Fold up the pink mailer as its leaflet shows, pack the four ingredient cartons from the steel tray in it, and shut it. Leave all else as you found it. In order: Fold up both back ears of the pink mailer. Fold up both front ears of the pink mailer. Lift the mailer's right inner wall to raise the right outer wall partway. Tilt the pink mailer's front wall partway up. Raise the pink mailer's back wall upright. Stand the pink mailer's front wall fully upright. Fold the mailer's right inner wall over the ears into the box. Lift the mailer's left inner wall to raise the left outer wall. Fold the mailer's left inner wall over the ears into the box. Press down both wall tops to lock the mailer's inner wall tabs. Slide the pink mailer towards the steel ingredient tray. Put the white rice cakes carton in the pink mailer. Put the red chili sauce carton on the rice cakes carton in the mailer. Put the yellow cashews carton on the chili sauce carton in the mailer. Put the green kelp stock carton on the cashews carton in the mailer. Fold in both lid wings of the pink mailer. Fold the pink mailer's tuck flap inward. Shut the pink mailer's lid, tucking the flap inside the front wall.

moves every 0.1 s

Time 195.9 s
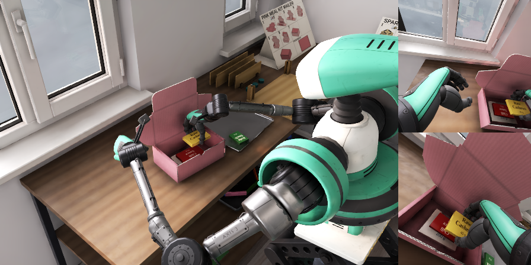C537 R497728538495600506434492575053t514509625i521577625m503577625r487577621l473573609e597701539 L456701494536567565587500451025t515473624i521433625m504433625r487432622l472430609e497688376

R487537493
R498537501
R501529502t500510499i500495499
R500515501t500503500i500498500m500499500
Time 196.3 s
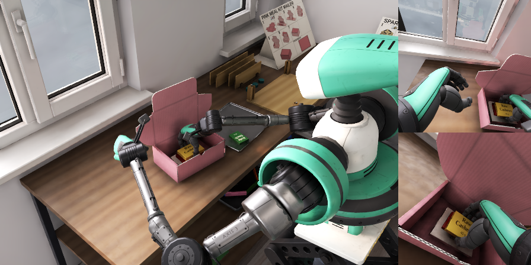C537 R493742537495600506434492574053t514509624i521577625m503577625r487577621l473573609e596705534 L456701495536567565587501451025t515473624i521433625m504433625r487432622l472430609e497688376

R500506500t500499500i500501500m500501500r500501500l500501500
Rt500499500i500502500m500502500r500502500l500502500
Rt500499500i500502500m500502500r500503500l500503500
Rt500498500i500502500m500502500r500503500l500503500
